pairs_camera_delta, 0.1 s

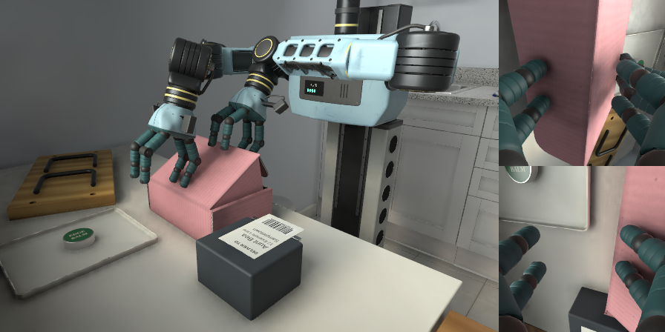R -165 19 640, -26 96 7, 67 12 73, 67, tips 19 -43 131, 19 40 132, -19 40 131, -19 -43 131. L -39 -35 714, -40 91 -11, -57 -34 -75, 58, tips 19 37 131, 19 -38 131, -19 -39 131, -19 37 131. Base. Camera 348, 0 -94 -33

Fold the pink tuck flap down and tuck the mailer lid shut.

R: position x=+0 y=+2 z=+1 rotation rx=+0.1 ry=+0.0 rz=+0.0 grip=+9 index index_x=+0 index_y=+8 index_z=-1 middle middle_x=+0 middle_y=+6 middle_z=+0 ring ring_x=+0 ring_y=+0 ring_z=+0 | L: position x=-1 y=+0 z=-1 rotation rx=-0.2 ry=-0.1 rz=+0.2 grip=-3 thumb thumb_x=+0 thumb_y=+0 thumb_z=+0 index index_x=+0 index_y=+4 index_z=+0 middle middle_x=+0 middle_y=+7 middle_z=+0 ring ring_x=+0 ring_y=+0 ring_z=+0 | base forward=+0 left=+0 turn_left=+0.0
